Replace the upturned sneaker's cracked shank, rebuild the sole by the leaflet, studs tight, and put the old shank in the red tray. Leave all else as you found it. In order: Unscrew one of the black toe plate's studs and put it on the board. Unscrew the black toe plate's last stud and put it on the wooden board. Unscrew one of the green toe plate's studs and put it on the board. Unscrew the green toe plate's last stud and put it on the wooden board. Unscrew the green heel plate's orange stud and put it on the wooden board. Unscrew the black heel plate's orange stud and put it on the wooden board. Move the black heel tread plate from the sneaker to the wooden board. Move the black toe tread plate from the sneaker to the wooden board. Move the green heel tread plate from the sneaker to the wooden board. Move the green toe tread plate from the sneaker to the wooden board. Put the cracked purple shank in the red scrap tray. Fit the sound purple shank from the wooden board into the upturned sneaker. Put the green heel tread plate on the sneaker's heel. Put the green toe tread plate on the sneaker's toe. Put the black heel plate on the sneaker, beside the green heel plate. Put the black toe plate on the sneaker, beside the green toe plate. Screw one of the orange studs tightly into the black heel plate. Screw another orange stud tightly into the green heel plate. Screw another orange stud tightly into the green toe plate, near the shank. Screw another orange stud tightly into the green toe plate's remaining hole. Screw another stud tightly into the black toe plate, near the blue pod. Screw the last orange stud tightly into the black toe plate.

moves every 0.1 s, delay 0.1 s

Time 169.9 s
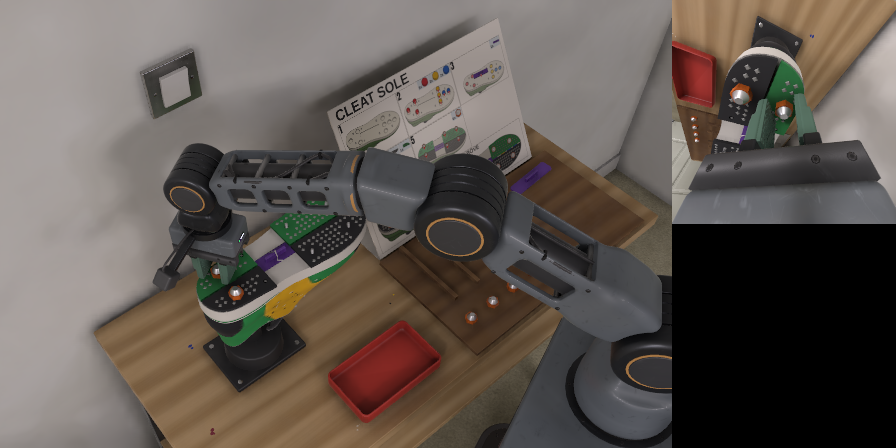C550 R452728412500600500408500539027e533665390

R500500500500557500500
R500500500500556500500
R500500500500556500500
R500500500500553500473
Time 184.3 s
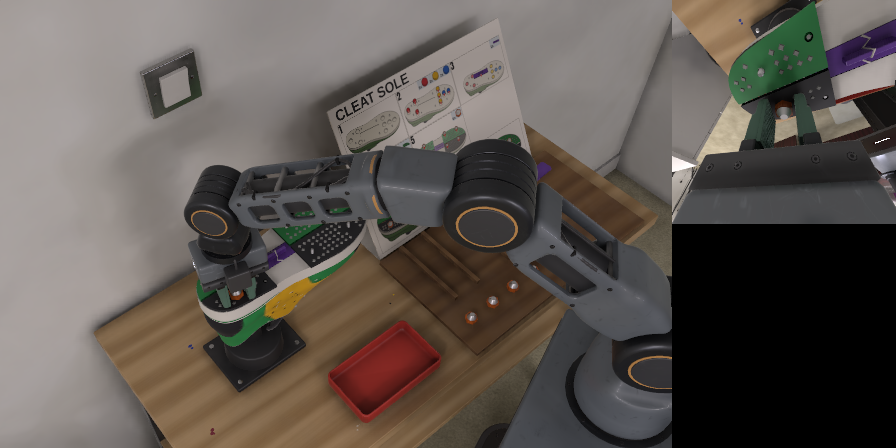C550 R460729403500600500591500541027e540655385

R500500500500524500500
R500500500500546500500
R500500500500555500500
R500500500500557500500
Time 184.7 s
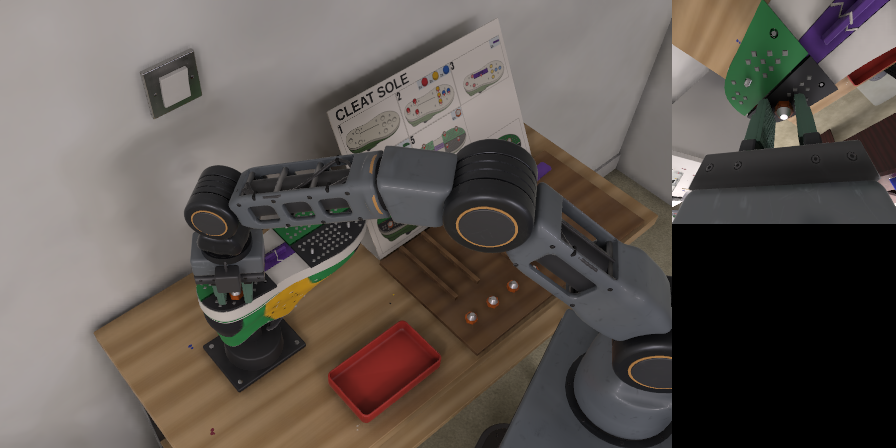C550 R460729403500600500600500495027e540655385

R500500500500557500500
R500499500500556500500
R500499500500556500500
R500500500500557500500
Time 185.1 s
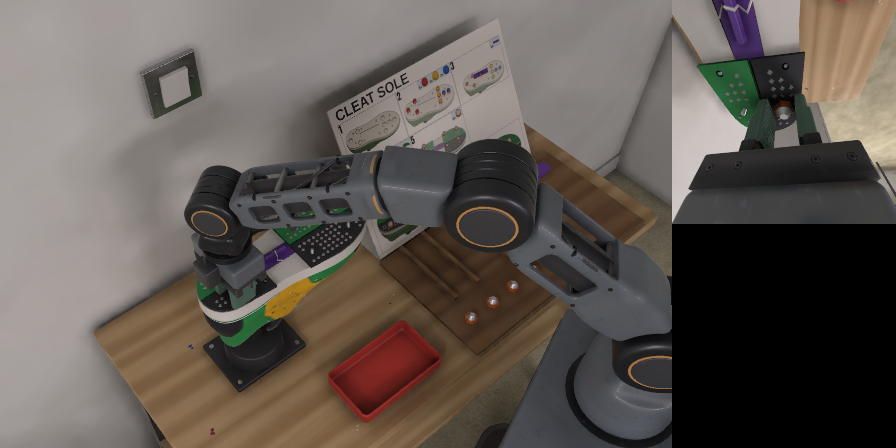C550 R460729403500600500560500420027e540655385

R500500500499557500500
R500500500499556500500
R500500501500556500500
R500500501500556500500
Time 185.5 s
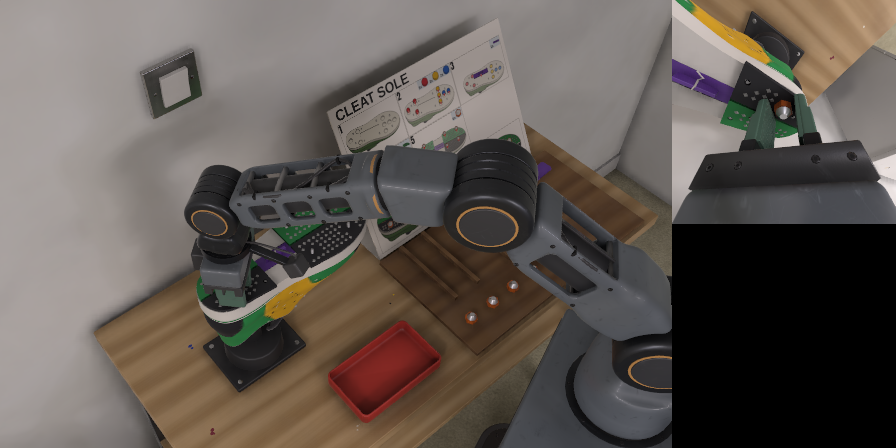C550 R460729403500600500477500403027e540655385

R500500500500557500500
R500500500500557500500
R500500500500557500500
R500500500499556500500
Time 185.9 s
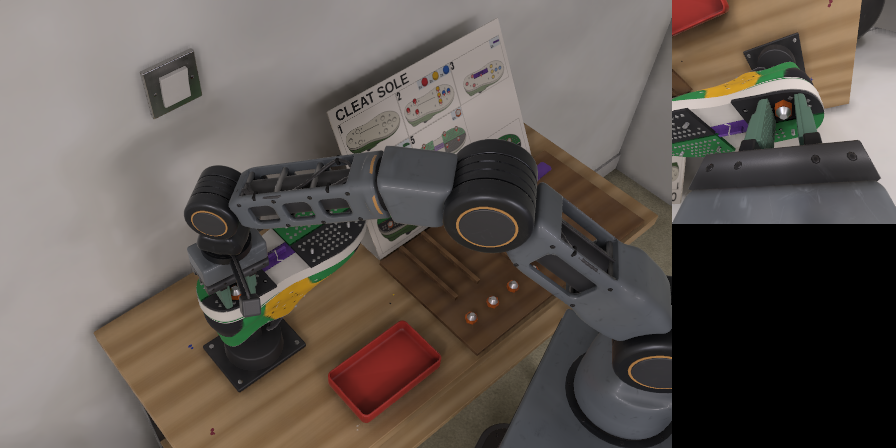C550 R460729403500600500411500455027e540655385

R500500500499556500500
R500500500500557500500
R500500500500557500500
R500500500500556500500
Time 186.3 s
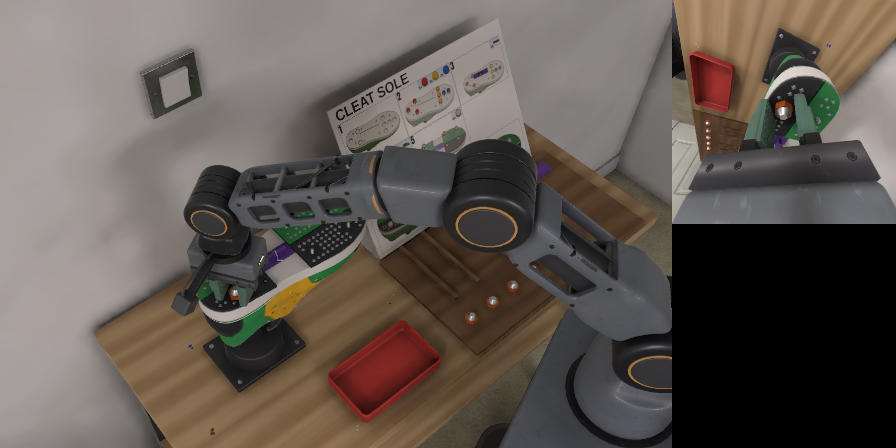C550 R460729403500600500408500539027e539655385

R500500500500556500500
R500500500500557500500
R500500500500557500500
R501500501500552500473
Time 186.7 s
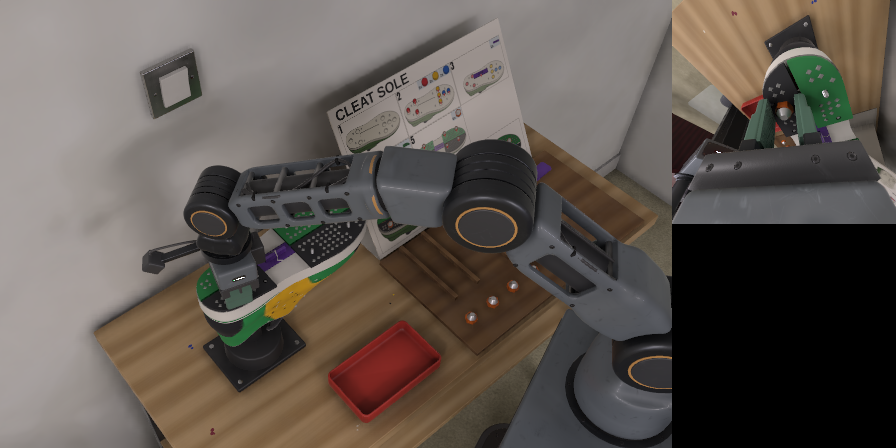C550 R460729403500600500471500596027e539655385

R501500501500531500500
R500499501500510500500
hold
R500500500500500500500
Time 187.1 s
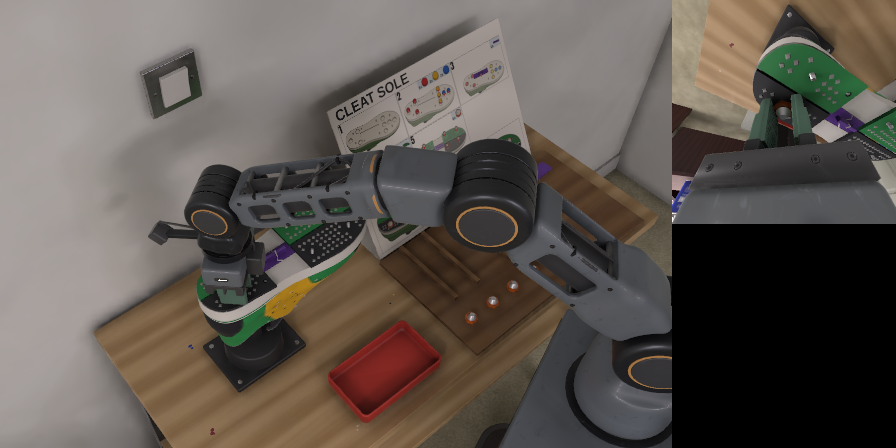C550 R460729403500600500510500600018e540655385

hold
R500500500500496500500
R500500500500476500500
R500500500500455500500
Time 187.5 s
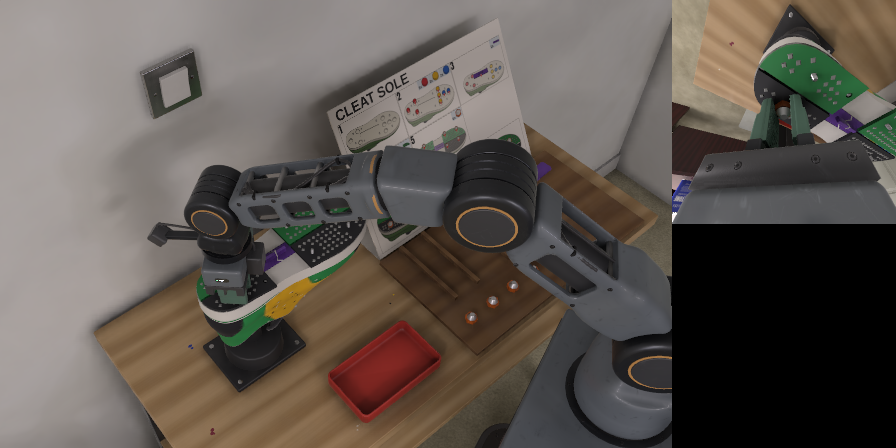C550 R460729403500600500502500600018e540655385

R500500500500446500500
R500500500500444501500
R500500500500443501500
R500500500500443500500
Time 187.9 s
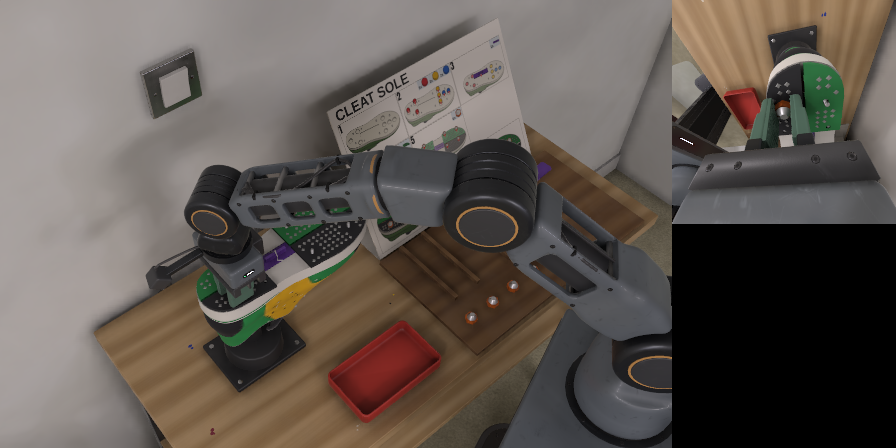C550 R460729403500600500428500569018e540655385

R500500500501443500500
R500500500501444500500
R500500500500444500500
R500500500500443500500
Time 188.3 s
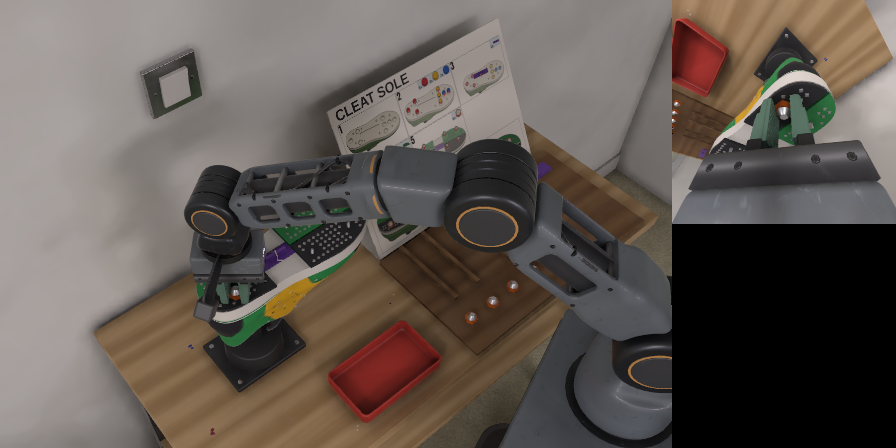C550 R460729403500600500401500490018e540655385

R500500500500443500500
R500500500500443501500
R500500500500443501500
R500500500500444500500
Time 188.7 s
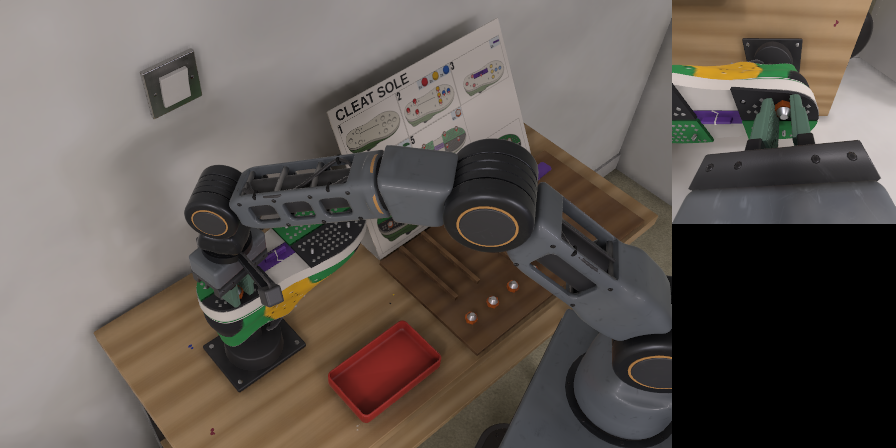C550 R460729403500600500444500417018e540655385

R500500500500444500500
R500500500500443500500
R500500500500443500500
R500500500500443500500
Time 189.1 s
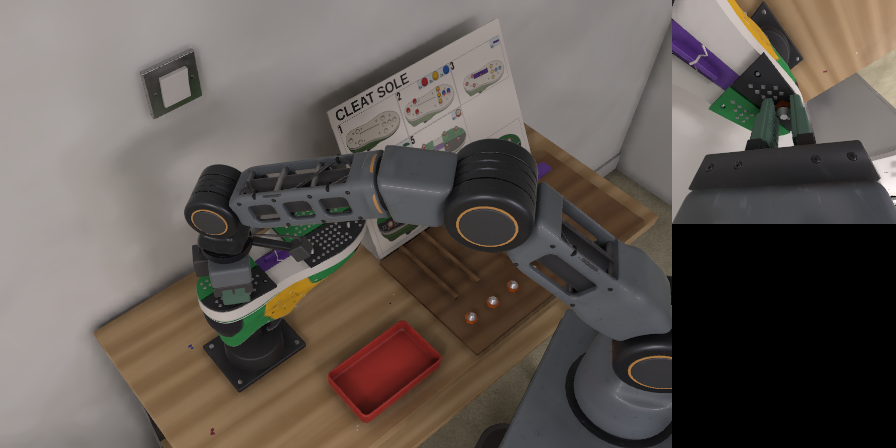C550 R460729403500600500528500404018e540655385

R500500500501443500500
R500500500501443501500
R500500500500443501500
R500500500500444500500
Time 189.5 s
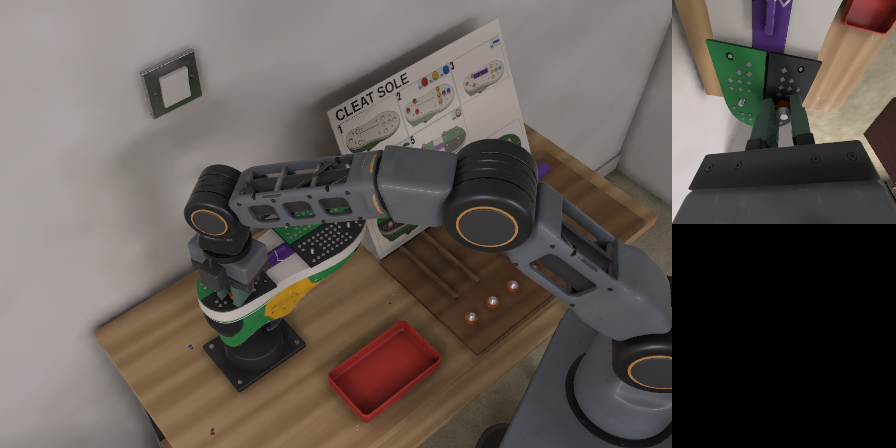C550 R460729403500600500592500460018e540655385

R500500500500444500500
R500500500500448501500
R500500500500467501500
hold
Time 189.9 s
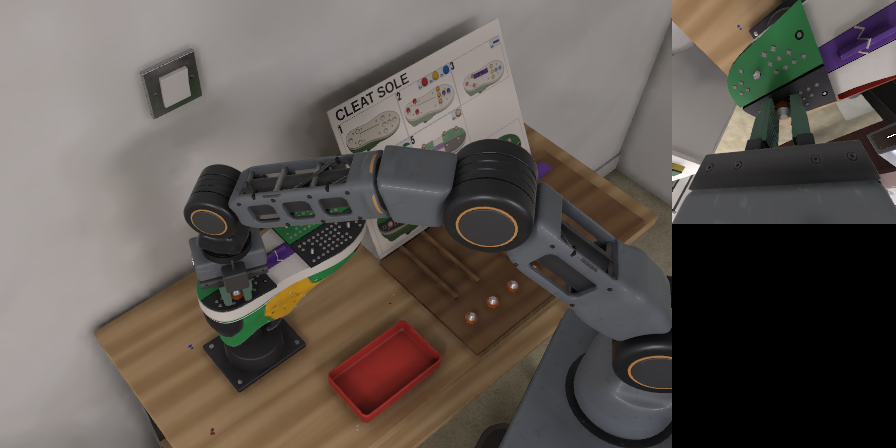C550 R460729403500600500593500537018e540655385

hold
R500500500500500500500
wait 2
R500500500500500500510
R500500500500500500509
hold
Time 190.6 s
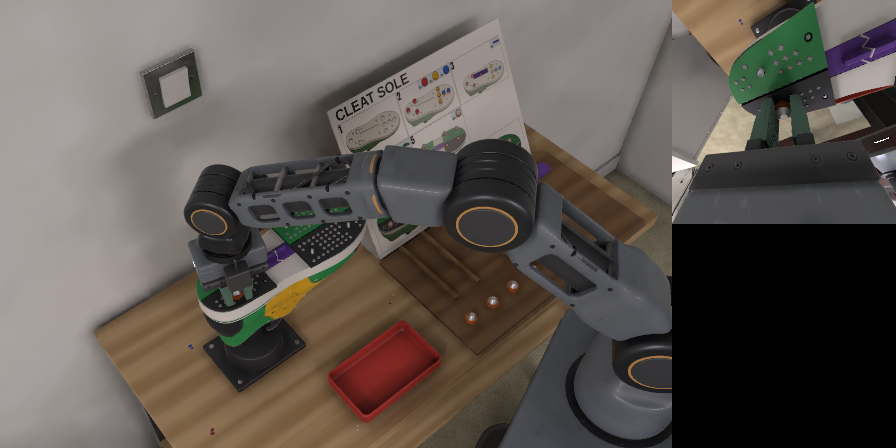C550 R460729403500600500591500541018e540655385

hold
R500500500500504500500
R500500500500524500500
R500500500500546500500
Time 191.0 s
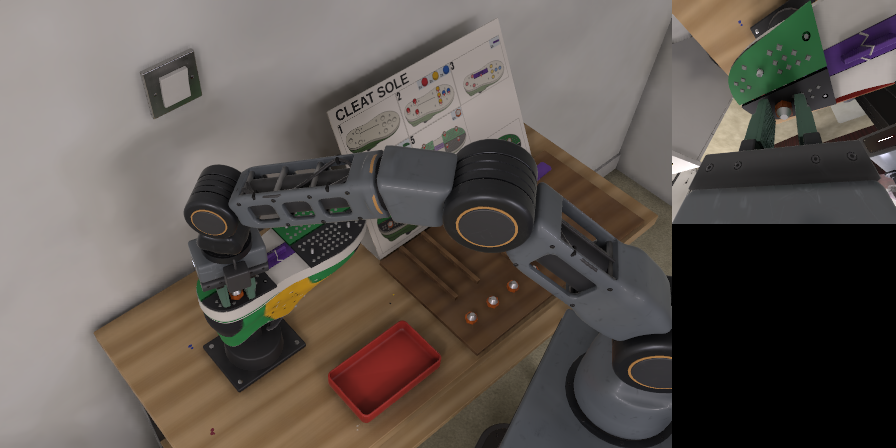C550 R460729403500600500594500533027e540655385

R500500500500555500500
R500500500500556500500
R500500500500556500500
R500499500500557500500
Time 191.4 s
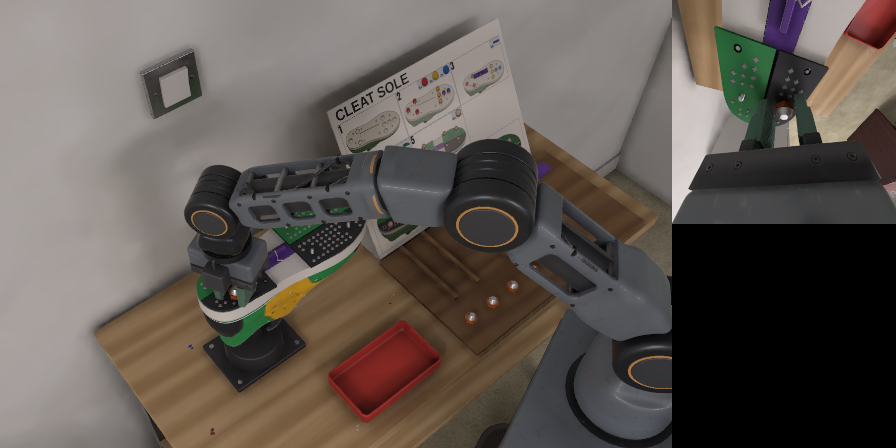C550 R460729403500600500588500453027e540655385

R500499500500557500500
R500500500500557500500
R500500500499556500500
R500500500499556500500
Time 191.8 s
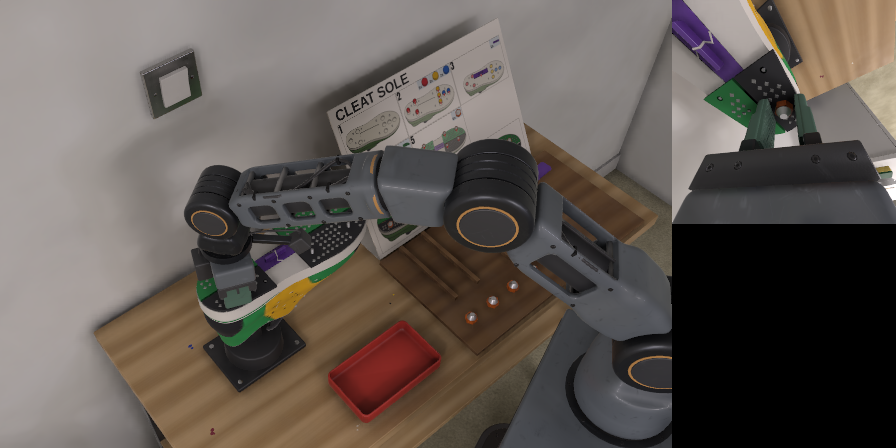C550 R460729403500600500521500402027e540655385

R501500501500557500500
R500500500500557500500
R500500500500556500500
R500500500500556500500
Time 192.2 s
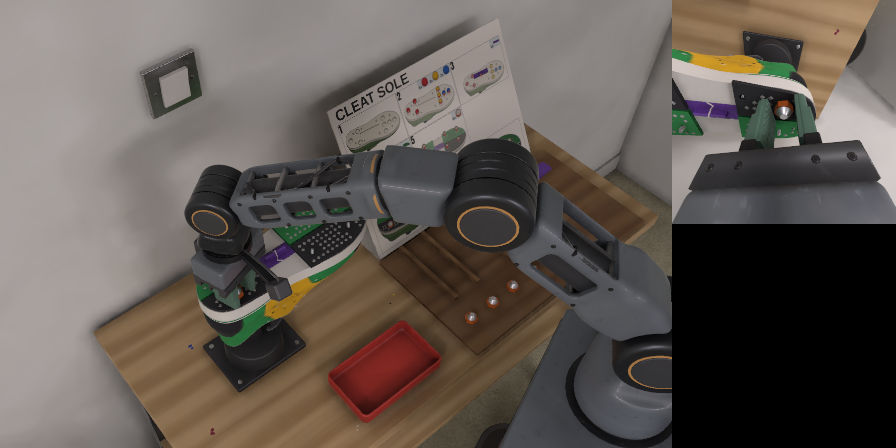C550 R460729403500600500438500421027e540655385

R500500500499557500500
R500500500499557500500
R500500500500556500500
R500500500500556500500
